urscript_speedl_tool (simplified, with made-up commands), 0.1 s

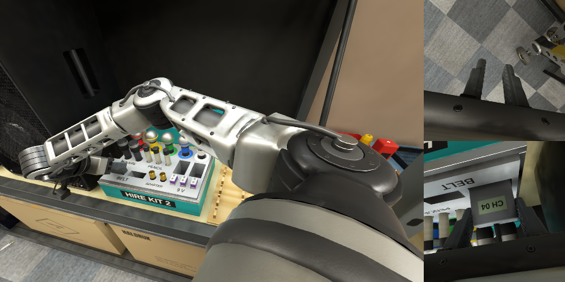R -334 393 399, 16 70 69, -98 0 22, 58. L -410 290 -328, -7 97 25, 97 0 26, 26. Base. Head -58 37. Camera 1341, 0 60 80, 100 0 0

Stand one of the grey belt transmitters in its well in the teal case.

right: speedl(in_tool([0.024, 0.002, 0.024, 0.00, 0.00, 0.00]), a=5)
right: rq_move(144)
left: speedl(in_tool([0.000, 0.000, 0.000, 0.00, 0.00, 0.00]), a=5)
left: rq_move(195)
set_base([0.000, 0.000, 0.00])
set_head([0.00, 0.00])
